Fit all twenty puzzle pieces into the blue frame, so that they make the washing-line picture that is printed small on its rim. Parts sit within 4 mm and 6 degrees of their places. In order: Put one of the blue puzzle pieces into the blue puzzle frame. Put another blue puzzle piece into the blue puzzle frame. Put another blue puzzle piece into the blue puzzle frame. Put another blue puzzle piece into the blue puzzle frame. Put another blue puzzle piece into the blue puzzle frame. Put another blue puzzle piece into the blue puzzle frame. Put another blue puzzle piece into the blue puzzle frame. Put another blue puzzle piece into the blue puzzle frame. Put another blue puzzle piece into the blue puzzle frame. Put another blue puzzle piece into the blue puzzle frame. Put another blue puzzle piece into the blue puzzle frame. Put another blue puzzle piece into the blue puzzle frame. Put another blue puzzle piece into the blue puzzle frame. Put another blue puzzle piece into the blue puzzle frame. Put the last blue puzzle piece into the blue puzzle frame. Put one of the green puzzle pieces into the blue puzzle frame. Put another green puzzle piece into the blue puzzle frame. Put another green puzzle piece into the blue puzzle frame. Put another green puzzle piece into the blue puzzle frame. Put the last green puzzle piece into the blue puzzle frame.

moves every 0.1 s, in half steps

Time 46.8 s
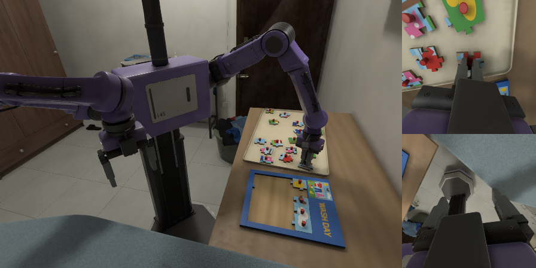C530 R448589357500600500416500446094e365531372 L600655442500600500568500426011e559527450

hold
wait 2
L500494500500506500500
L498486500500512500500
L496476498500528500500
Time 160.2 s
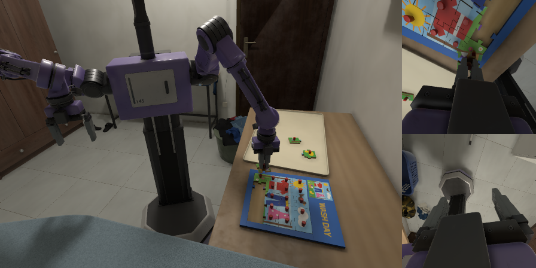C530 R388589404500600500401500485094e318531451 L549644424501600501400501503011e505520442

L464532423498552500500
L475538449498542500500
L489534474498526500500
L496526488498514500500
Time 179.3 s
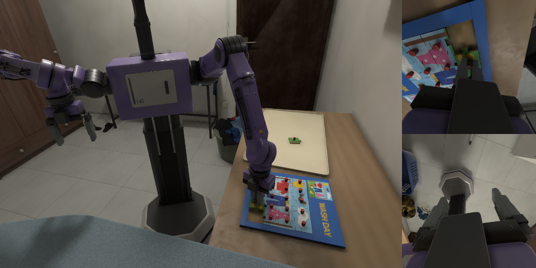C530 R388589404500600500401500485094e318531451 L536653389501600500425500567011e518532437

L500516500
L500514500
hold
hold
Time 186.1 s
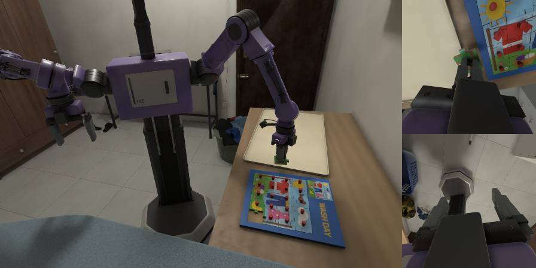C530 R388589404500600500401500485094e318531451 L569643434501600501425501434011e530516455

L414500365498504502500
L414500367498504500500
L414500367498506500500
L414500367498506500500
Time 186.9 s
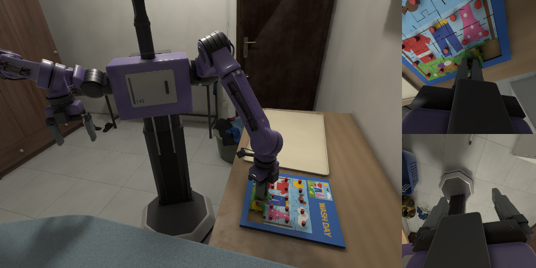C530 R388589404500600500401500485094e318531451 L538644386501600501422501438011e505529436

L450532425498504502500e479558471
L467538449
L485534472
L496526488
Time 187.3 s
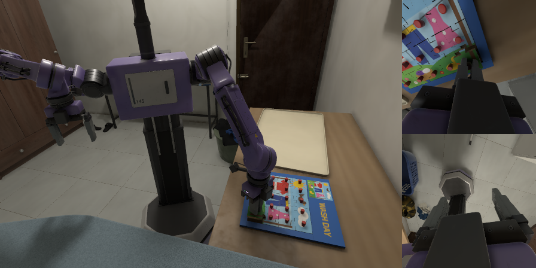C530 R388589404500600500401500485094e318531451 L532651377500600500421500439011e502538432

L500514496
hold
hold
hold
L502502500
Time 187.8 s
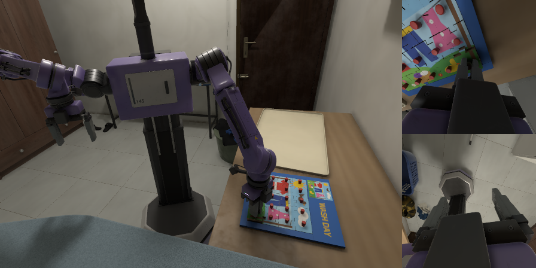C530 R388589404500600500401500485094e318531451 L532652377500600500421500439011e503540431

L504504500
L504508500502502500500
L502510500
L500514500
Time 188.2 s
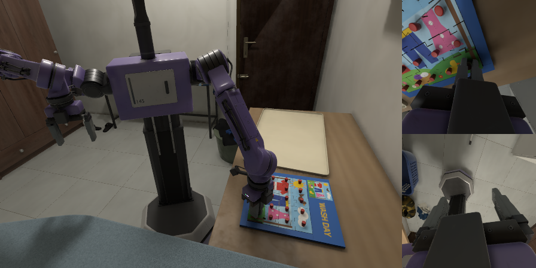C530 R388589404500600500401500485094e318531451 L533653377500600501420500440011e503541431

L500516498
L500512500
hold
hold
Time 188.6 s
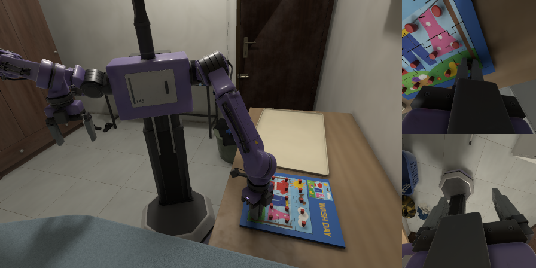C530 R388589404500600500401500485094e318531451 L533655377500600500420500440011e503543430

L500502500500500500519
hold
L500500500
hold
L500496500
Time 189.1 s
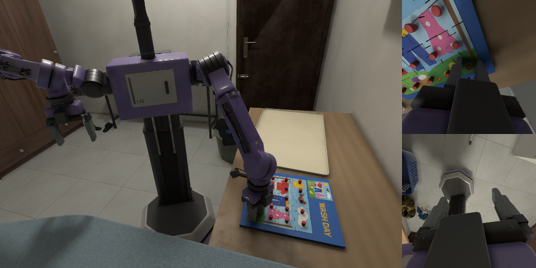C530 R388589404500600500401500485094e318531451 L533655377500600500420500440030e503543430

L500484500
L500464504
L498436512
L493414522
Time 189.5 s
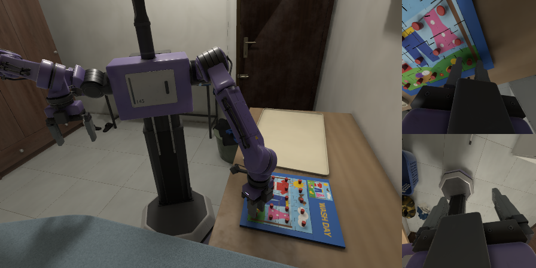C530 R388589404500600500401500485094e318531451 L533650378500600500420500440030e503538432

L489406538
L484412552500500500500
L482426570e466418551
L480438581
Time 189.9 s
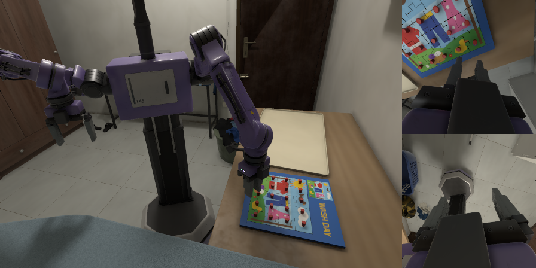C530 R388589404500600500401500485094e318531451 L530634386500600499420500440030e498522440

L477454591
L475464597
L473476601
L475484599
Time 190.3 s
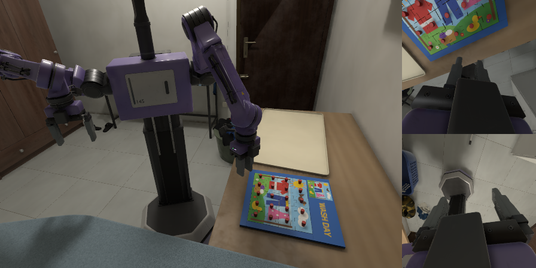C530 R388589404500600500401500485094e318531451 L526626403501600499420500440030e493510450

L478492583
L484498562
L491500534
hold
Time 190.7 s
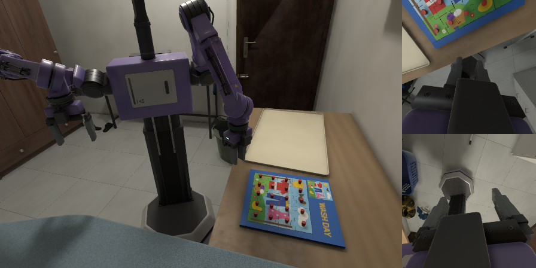C530 R388589405500600500401500485094e318531451 L522625415500600499420500440030e491505457

hold
hold
L500500502
hold
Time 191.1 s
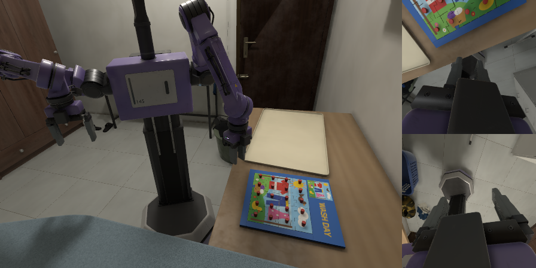C530 R388589404500600500401500485094e318531451 L522625415500600500420500440030e491504457

hold
hold
hold
hold
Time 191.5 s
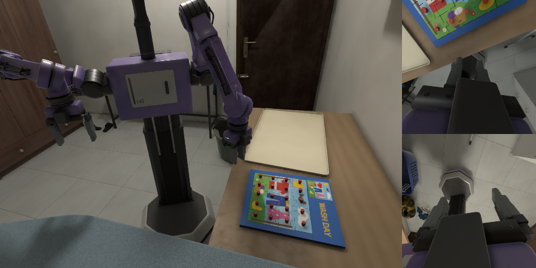C530 R388589404500600500401500485094e318531451 L522625416500600500420500440030e491504457

hold
hold
hold
hold
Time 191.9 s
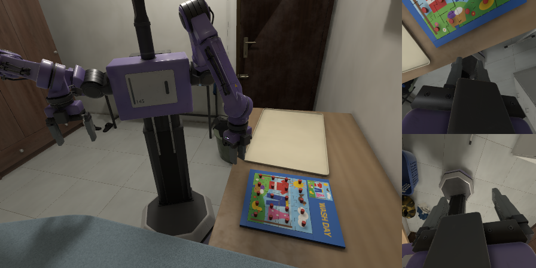C530 R388589404500600500401500485094e318531451 L522625416500600500420500440030e491504457

done
